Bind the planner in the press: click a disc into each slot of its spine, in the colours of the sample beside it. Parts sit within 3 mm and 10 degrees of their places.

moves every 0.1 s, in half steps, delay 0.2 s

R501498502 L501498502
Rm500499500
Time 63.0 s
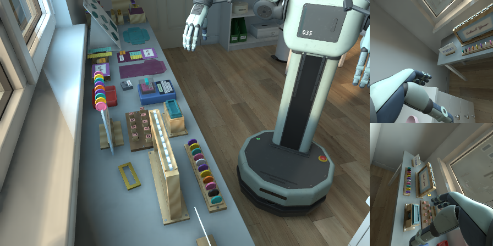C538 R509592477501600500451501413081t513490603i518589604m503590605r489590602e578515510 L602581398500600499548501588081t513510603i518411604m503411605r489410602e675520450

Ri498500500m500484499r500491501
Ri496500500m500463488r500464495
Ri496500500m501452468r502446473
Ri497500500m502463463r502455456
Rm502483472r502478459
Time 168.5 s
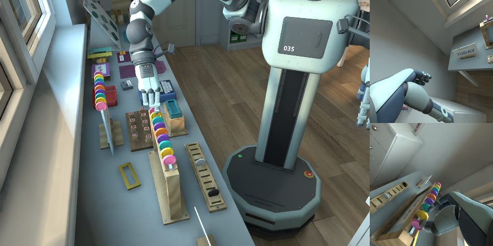C538 R476610410501600495521495402014t513521604i513558605m505537562r491534555e512527473 L586581362500600499539501592081t513510603i518411604m503411605r489410602e653520421

R499518503t500497501
Rt500496502
Rt500495502
R499514503t500495502
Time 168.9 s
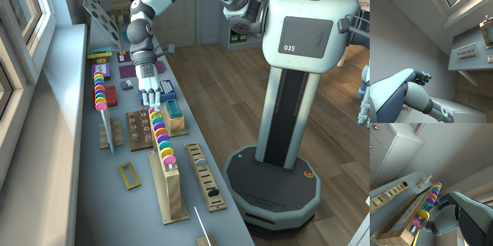C538 R476610410500600495521495402012t512523603i513558605m505537562r491534555e512528472 L586580362500600499539501592081t513510603i518411604m503411605r489410602e653520421

R499496503
R503472503t500491502i499503501
R513438506t501487501i500506500
R529414511t500493499i499507500
R550418517t500497499i500505500e551458520
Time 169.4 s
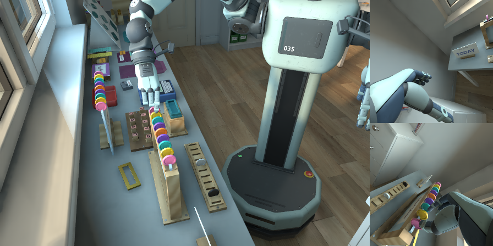C538 R476608410501600496520496402017t512519605i513559605m505537562r491534555e512527473 L585581362500600499539500592081t513510603i518411604m503411605r489410602e653520421

R563440518t500501499
R556466515
R542486511
R522498507
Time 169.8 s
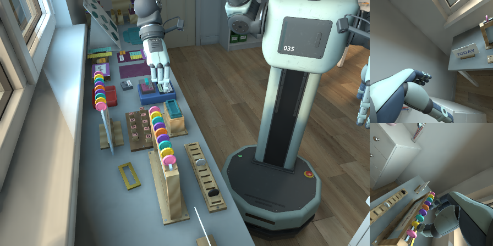C538 R485593413501600495521495402026t513512605i512566605m505537562r491534555e523518479 L586580362500600499539501592081t513510603i518411604m503411605r489410602e653520421

hold
hold
R503498501
hold
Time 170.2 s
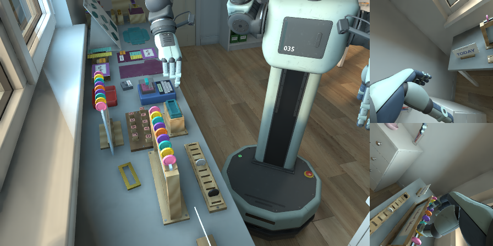C538 R491591414501600495521495402026t513513604i513566606m505537562r491534555e528515480 L586581362500600499539501592081t513510603i518411604m503411605r489410602e653520421

R503498501
hold
hold
hold
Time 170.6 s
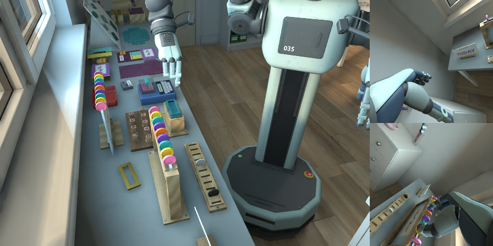C538 R491591414501600495521495402026t513513604i513566606m505537562r491534555e528515480 L586581362500600499539501592081t513510603i518411604m503411605r489410602e653520421

hold
hold
hold
hold
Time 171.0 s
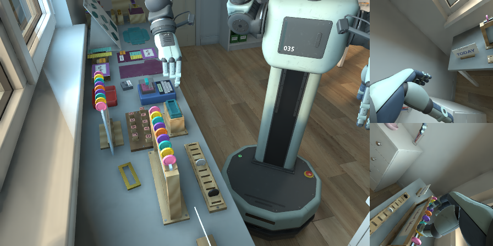C538 R491591414501600495521495402026t513513604i513566606m505537562r491534555e528515480 L586581362500600499539501592081t513510603i518411604m503411605r489410602e653520421

hold
hold
hold
hold
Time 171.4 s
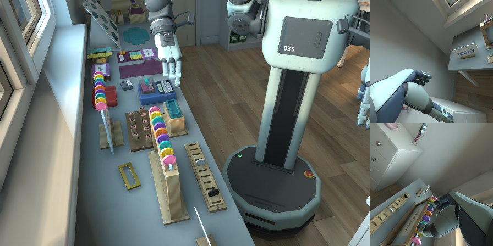C538 R491591414501600495521495402026t513513604i513566606m505537562r491534555e528515480 L586581362500600499539501592081t513510603i518411604m503411605r489410602e653520421

done
